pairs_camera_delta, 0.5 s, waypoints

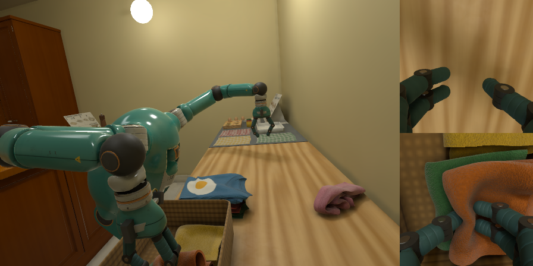R -83 262 400, 19 97 18, 96 -14 -26, 11, tips 0 -12 145, 12 16 145, -12 16 146. L 334 4 1146, 12 98 18, 97 -7 -25, 36, tips 0 27 145, 12 -26 147, -12 -26 147. Base. Camera 1156, -12 -98 -18

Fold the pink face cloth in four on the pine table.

R: position x=-6 y=-2 z=+1 rotation rx=+0.0 ry=+0.0 rz=+0.1 grip=+32 thumb thumb_x=+0 thumb_y=-19 thumb_z=+1 index index_x=+0 index_y=+14 index_z=+1 middle middle_x=+0 middle_y=+14 middle_z=+0 | L: position x=+0 y=+0 z=+0 grip=-1 thumb thumb_x=+0 thumb_y=+0 thumb_z=+0 index index_x=+0 index_y=+0 index_z=+0 middle middle_x=+0 middle_y=-1 middle_z=+0 | base forward=+0 left=+0 turn_left=+0.0
